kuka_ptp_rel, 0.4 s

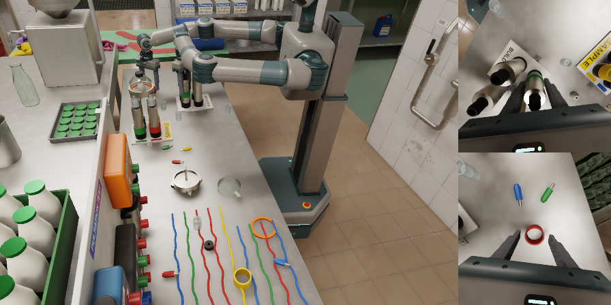R joints 89 22 -100 43 -83 82 -40, 809 -284 37, 0 0 -100, 87 -49 0, 76. L joints 93 2 -91 80 92 -90 45, 605 -102 113, 0 0 -100, 55 84 0, 52. Torso joints 600. Base. Camera 531 1359 888, -9 -77 -64, -100 9 4

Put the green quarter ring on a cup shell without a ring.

L: PTP_REL {A1 -1.57, A2 0.03, A3 -0.69, A4 0.05, A5 -1.42, A6 1.00, A7 0.06}
L: GRIP(46.8)
